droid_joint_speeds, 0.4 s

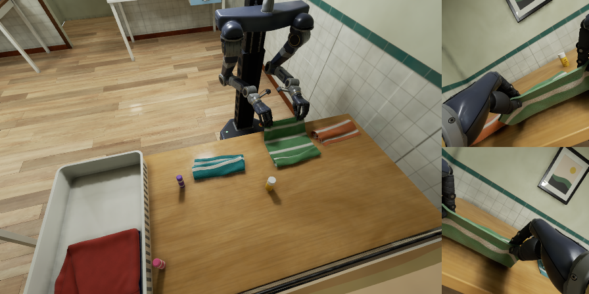R joints 6 -18 -22 119 -19 -23 20, 469 -87 900, 65 19 -74, 75 1 66, 0, tips 14 39 125, 23 50 126, 6 54 127, -12 47 122, -28 49 109. L joints 32 -24 -41 119 -3 -22 -5, 469 90 901, 65 -17 -74, -75 -1 -66, 0, tips 15 -38 125, 21 -52 126, 2 -52 126, -13 -47 122, -28 -49 110. Torso joints 555. Base. Camera 1155 -548 1733, -58 14 -80, 25 97 -1

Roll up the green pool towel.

[-0.02, 0.32, -0.02, 0.06, 0.16, -0.49, -0.04, 1.00, 0.000, 0.000, 0.000, 0.000, 0.000, 0.000, 0.000, 0.000, 0.000, 0.000, 0.000, 0.000, 0.000, 0.000, 0.000, 0.36, 0.29, -0.46, 0.06, -0.24, -0.49, 0.32, 1.00, 0.000, 0.000, 0.000, 0.000, 0.000, 0.000, 0.000, 0.000, 0.000, 0.000, 0.000, 0.000, 0.000, 0.000, 0.000, 0.000, 0.000, 0.000, 0.000]
